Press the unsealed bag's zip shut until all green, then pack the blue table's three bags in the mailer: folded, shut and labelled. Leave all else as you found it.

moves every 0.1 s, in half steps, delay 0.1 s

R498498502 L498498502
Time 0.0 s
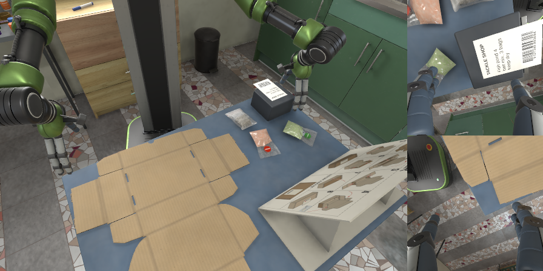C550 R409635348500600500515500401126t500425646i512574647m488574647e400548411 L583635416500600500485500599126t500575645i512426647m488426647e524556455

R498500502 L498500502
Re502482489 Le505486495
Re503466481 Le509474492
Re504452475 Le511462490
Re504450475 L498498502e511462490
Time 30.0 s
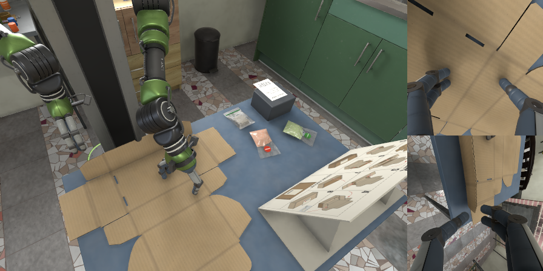C550 R412636350536572441538430439020t500481646i512518647m488518647e335557419 L488655335495600495584501446088t500553645i512448645m488448646e466562424

hold
hold
hold
hold
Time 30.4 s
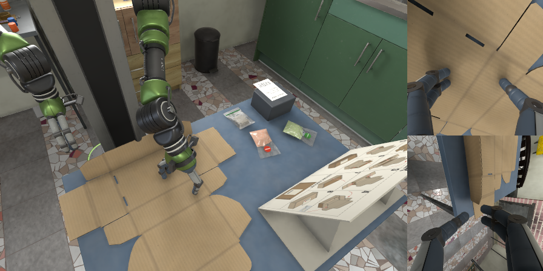C550 R408637351537569438537428441020t500481646i512518647m488518647e331553424 L488655335495600495584501446088t500553645i512448645m488448646e466562424

R502500500
R503522495
R506558487502498500500
R512584474502496500500t500499500i500501500m500502500
R519582465
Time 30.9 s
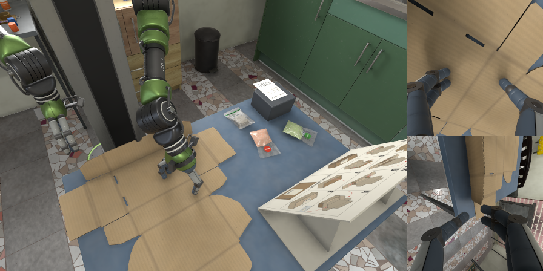C550 R408640351538569438537428441020t500481646i512518647m488518647e332554424 L488655335495600495584501446088t500553645i512448645m488448646e466562424

R529560453
R537532443502500502500i500501500
R541510441505500503500t500495500i500506500m500505500
R540498447507500505500m500505500
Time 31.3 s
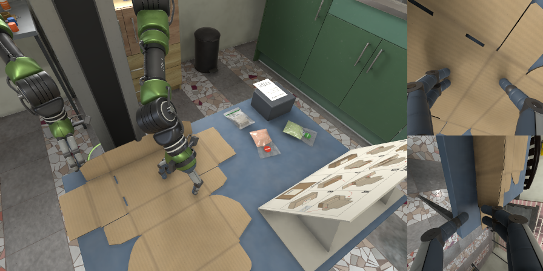C550 R412651344539570439537428441022t500480646i512519647m488519647e343559420 L488655335495600495584501446088t500553645i512448645m488448646e466562424

R538494457511500506500i500506500
R536492470513500508500t500498500i500505500
R533492480516500510500t500493500i500511500m500507500
R531494489516500512500t500493500i500512500m500507500
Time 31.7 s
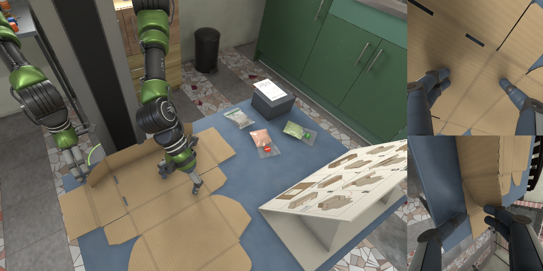C550 R418651336536574443540433438032t500475646i512523646m488524647e351563414 L488655335495600495584501446088t500553645i512448645m488448646e466562424

R531494493516500512500i500512500
R530494497518500511500i500509500
R531494501516500512500t500494500i500511500m500506500
R529494503516498510500i500510500
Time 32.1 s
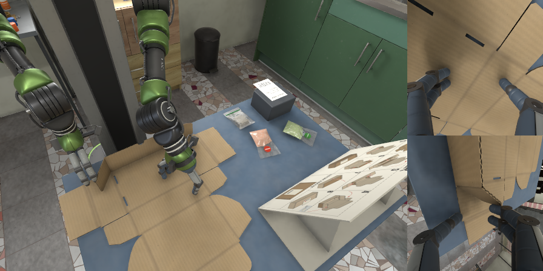C550 R423650335532581451544441432047t500468646i512534646m488531647e356565408 L488655335495600495584501446088t500553645i512448645m488448646e466562424

R528496508516496510500
R528494508516494510500i500504500
R528494512516492512500i500501500
R531494517514490512500i500499501
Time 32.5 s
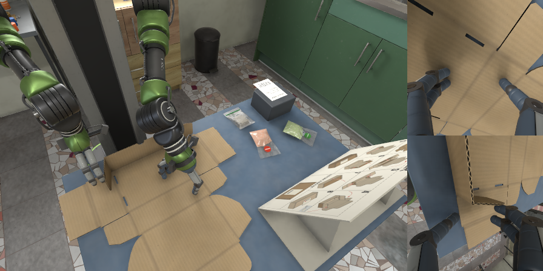C550 R427649336528587459548450428059t500463646i512542646m488535647e361566402 L488655335495600495584501446088t500553645i512448645m488448646e466562424

R534494523514488510500t500505500i500493501m500495500
R537494526513488508500i500488501
R534494525511490506500t500505500i500488500m500495500
R530496523507490505500t500505499i500498499m500496499
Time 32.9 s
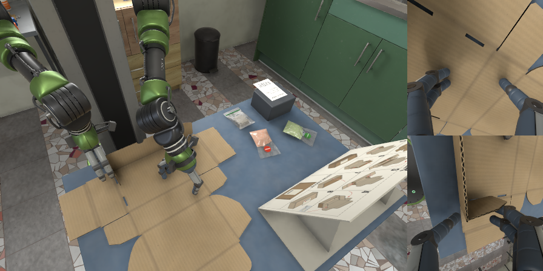C550 R432648340525591467555459427052t500466646i512537647m488533647e365566398 L488655335496600495584501446088t500553645i512448645m488448646e466562424

R524496522505492505500t500516496i500491498m500487497
R521496519503492504500t500521494i500488497m500484496
R521494515502492502500t500527490i500481495m500480494
R518494511t500527487i500479493m500481493
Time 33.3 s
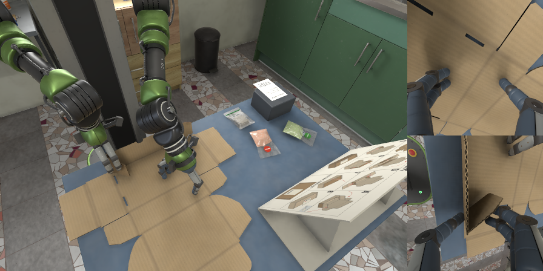C550 R436647344523593472560464429031t500477644i512528646m488521645e367567396 L488655335496600495584501446088t500553645i512448645m488448646e466562424

R516494510500494500500t500519490m500487495
R511494506500496500500t500518493i500482494m500485496
R511494506500494500500t500515495m500485495
R513494506i500484495
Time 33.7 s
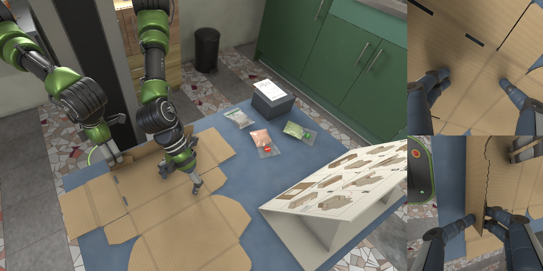C550 R438647346523594473562465430002t500493638i512515642m488508641e367567396 L488656335496600495584501446088t500553645i512448645m488448646e466562424

R515496508500494498500t500517493i500483494m500484493
R515496508t500513495i500486495m500487494
R515496506500494498500t500509498i500491497m500491496
R515496506t500505499i500495498m500494497
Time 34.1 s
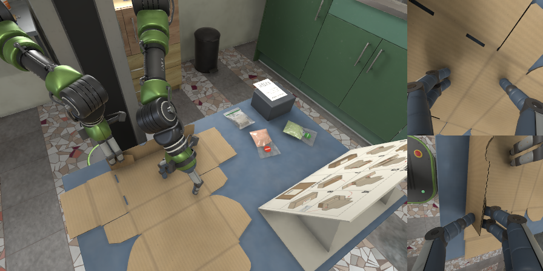C550 R438646347524594474564465432001t500492640i512514644m488506643e367567396 L488656335496600495583501445088t500553645i512449645m488448646e466562424

R515496504t500503500i500497499m500497499
R515494504t500501499i500499500m500499500
R511478504t500500499i500501500m500501500
R507450505500498498500t500499499i500502500m500503500
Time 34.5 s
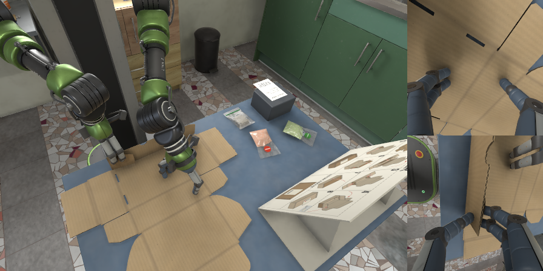C550 R439646348524594475565465433005t500490642i512515645m488507643e367567396 L488656335496600495583501444088t500553645i512449645m488448646e466562424

R497430496500494498500t500502498i500500499m500500499
R489424482500484498500
R480440453498468498500t500503499i500497500
R472462417497446496500t500499501i500499500m500504501
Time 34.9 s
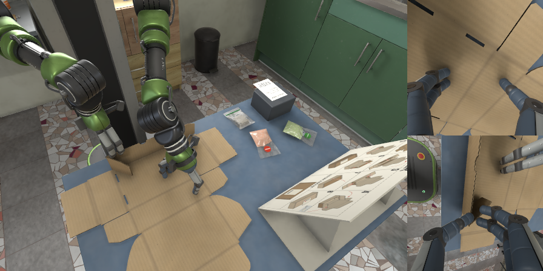C550 R439636348526593475567464435006t500490641i512516645m488508643e365567397 L488656335496600495583501444088t500553645i512448645m488447646e466562424

R470482389497430494500t500494503i500500501m500507502
R470494375497422494500t500493504i500502501m500508503
R476508374497418492500t500493504i500502502m500506503
R486520377497418492500i500502501m500504502
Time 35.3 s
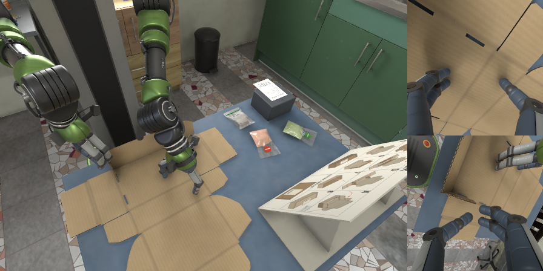C550 R435631332537592485584461463012t500486643i512516645m488513644e369567395 L488656335496600495583501444088t500553645i512448645m488447646e466562424

R503534382498416490500t500497501m500503501
R520548385498418488500
R535560389500418486500
R543566392501418484500
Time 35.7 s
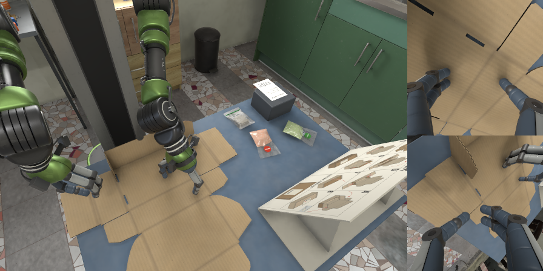C550 R434635313545589505589455506019t500481645i512517646m488517646e378565382 L488656335496600495583501444088t500553645i512448645m488447646e466562424

R542560406502428486500
R531544430500446490500
R518526459499468494500
R509512482
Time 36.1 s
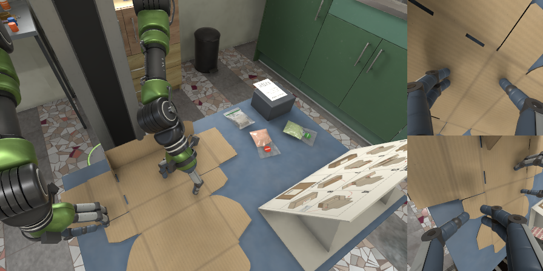C550 R441645297546585526575447540020t500481645i512518646m488518646e389558360 L488656335496600495583501444088t500553645i512448645m488447646e466562424

hold
hold
hold
R505526505498502500500
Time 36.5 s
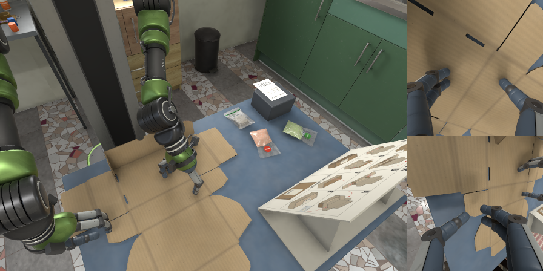C550 R442647295545585529571447545020t500481645i512518646m488518646e391555356 L488656335496600495583501444088t500553645i512448645m488447646e466562424

R510548513
R515552518
R519536517
R521518515
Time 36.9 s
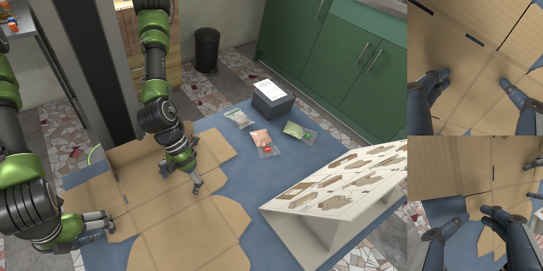C550 R443652297545585528572447545020t500481645i512518646m488518646e393554354 L488656335496600495583501444088t500553645i512448645m488447646e466562424

R520506513
hold
hold
hold
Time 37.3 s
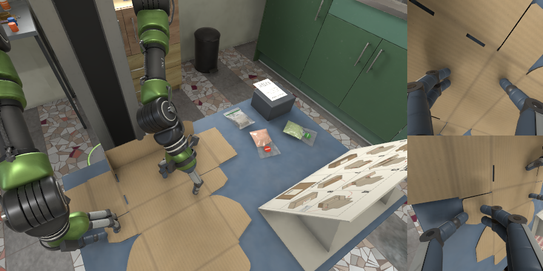C550 R445653298544585527572448545022t500479645i512518646m488518646e394553354 L488656335496600495583501444088t500554645i512449645m488448646e466562424

hold
R509510507t500504500
R507508505
R507504507t500505501
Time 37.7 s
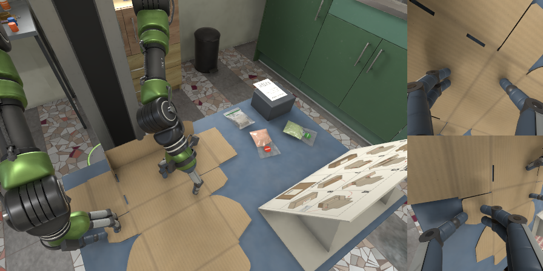C550 R445654298544586527573449545022t500479645i512518646m488518646e394554354 L488656335496600495583501444088t500554645i512449645m488448646e466562424

R509496509t500505501
R514486510502500498500
R516478512t500506499
R518466513t500509498
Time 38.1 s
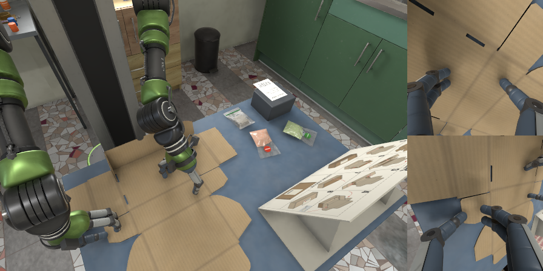C550 R445652298544586527573448545025t500475648i512518646m488518646e394554355 L488656335496600495583501444088t500553645i512449645m488448646e466562424

R523458515
R530454520t500514496
R536456523t500516495
R545460529502500498500t500518495
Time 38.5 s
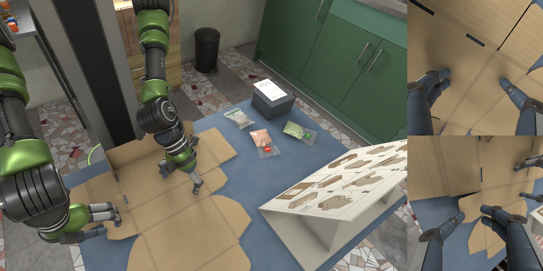C550 R447645299544586526573449545028t500473648i512518646m488518646e392557359 L488656335496600496583501444088t500553645i512449645m488448646e466562424

R557466537500500500500t500518495
R568476546494500501500t500515496
R573490551486500500500
R569504550480500501500t500498501
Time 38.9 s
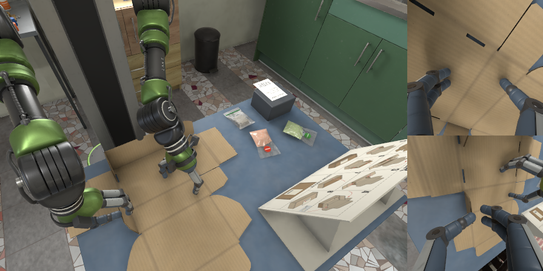C550 R456638304543587524574451547007t500494641i512518646m488518646e393558363 L488656335496600495583501445088t500553645i512449645m488448646e466562424

R565516548474500502500t500494503
R558534543474502502500t500492503
R553548540474502502500t500490504
R546562533478502504500t500487504
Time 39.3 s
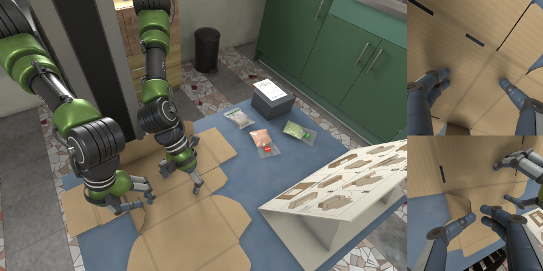C550 R467641312542590511575459553008t500493641i512518646m488518646e395560370 L488656335496600495583501445088t500553645i512448645m488447646e466562424

R537570528483502505500t500485505
R529558518488502504500t500489503
R518540511t500492502
R507500505t500495501
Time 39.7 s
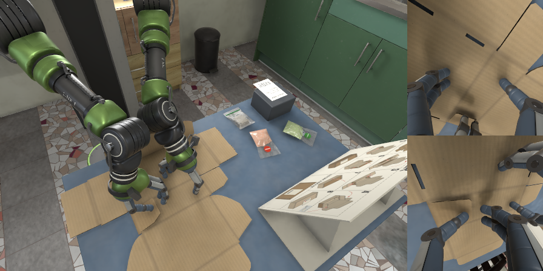C550 R472651316539592501576467556021t500480646i512518646m488518646e400558371 L488656335496600495583501445088t500553645i512448645m488447646e466562424

R498466500
R483434495t500497501
R464410488t500500501
R424422482t500502500
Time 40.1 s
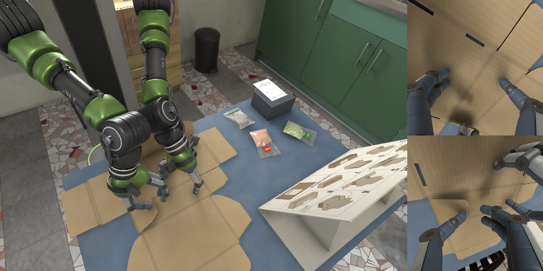C550 R472645316539592501576467556025t500475647i512518646m488518646e399559373 L488656335496600495583501445088t500553645i512448645m488447646e466562424

R387442478t500504499
R358462472t500504498
R343472469t500504499
R341480469502500500500
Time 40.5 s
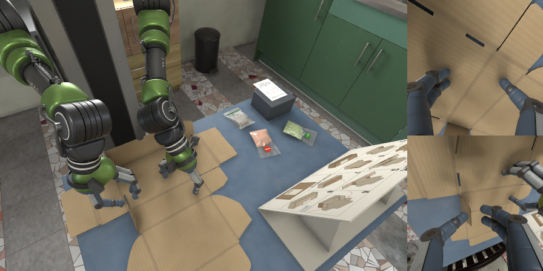C550 R453635312540592501576467556022t500479646i512518646m488518646e386564379 L488656335496600495583501445088t500553645i512448645m488447646e466562424

R343490471506500499500t500501500
R352512477517498493500
R360536486529498489500
R373568494544496483500
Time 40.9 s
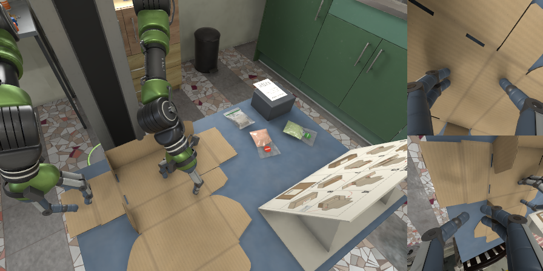C550 R427634307542591506575462554020t500481646i512518646m488518646e374566386 L488656335496600495583501445088t500553645i512449645m488448646e466562424

R387584500551496480500
R423568502540496481500
R458538501523498490500
hold
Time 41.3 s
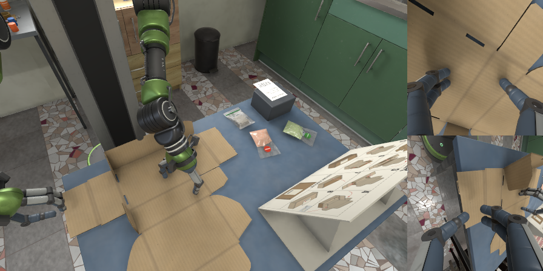C550 R410646307551581530568441543020t500481646i512518646m488518646e373565379 L488656335496600495583501445088t500553645i512449645m488448646e466562424

hold
R502500502
hold
hold
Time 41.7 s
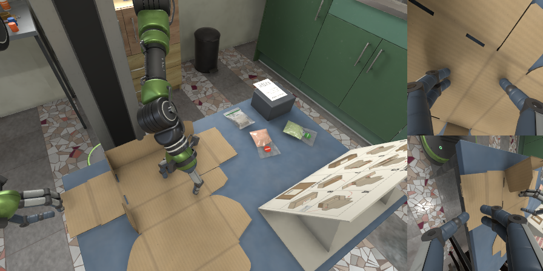C550 R409646308551580531568440542020t500481646i512518646m488518646e373565377 L488656335496600495583501445088t500553645i512449645m488448646e466562424

hold
R500526498508500489500
R500548498515500477500
R502556500518500471500
R507546503514500475500
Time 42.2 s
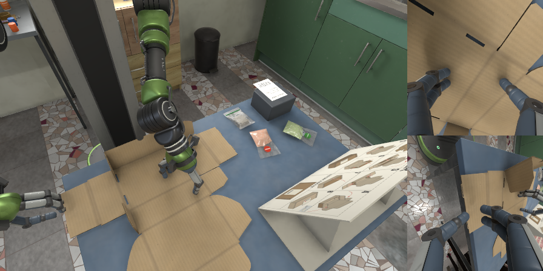C550 R409650308555576534565435540020t500481646i512518646m488518646e373564374 L488656335496600495583501445088t500553645i512449645m488448646e466562424

R513528508510500484500
R520514513
R520496511497500505500
R516482510492500513500
